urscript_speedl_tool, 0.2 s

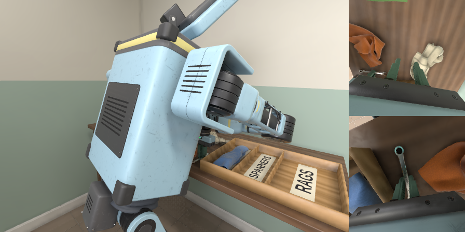R 150 392 799, -2 100 0, -69 -1 73, 12. L 158 246 1040, 0 100 0, 78 1 63, 35. Base. Camera 1246, 0 22 97, 100 -2 0

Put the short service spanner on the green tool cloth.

speedl(in_tool([0.001, 0.001, -0.054, 0.00, 0.00, 0.00]), a=5) # right
rq_move(255) # right
speedl(in_tool([0.000, 0.000, 0.000, 0.00, 0.00, 0.00]), a=5) # left
rq_move(174) # left
set_base([0.000, 0.000, 0.00])
